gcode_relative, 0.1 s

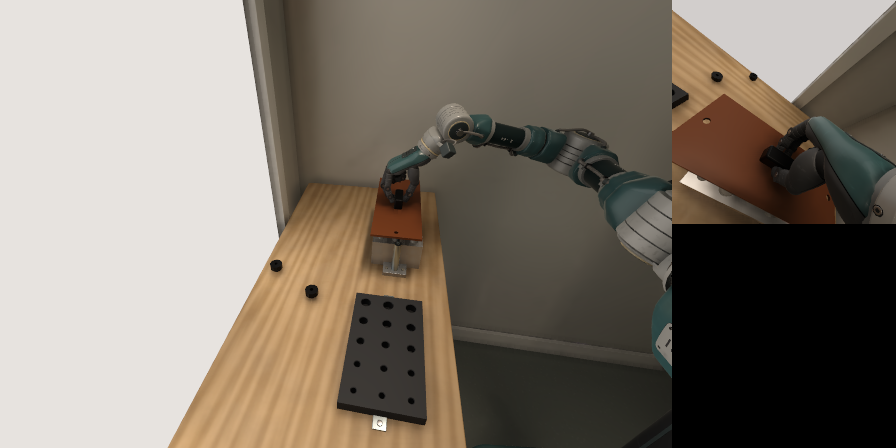R 432 -481 1002, 1 2 -100, 99 -12 0, 17, tips 16 30 124, 24 62 126, 7 61 125, -11 43 56, -22 42 51. Base. Camera 545 248 1439, 6 -81 -59, -100 -6 -1

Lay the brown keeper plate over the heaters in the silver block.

G91 G1 X-0.3 Y0.0 Z-1.7 A0.0 B0.0 C0.0 S2.2
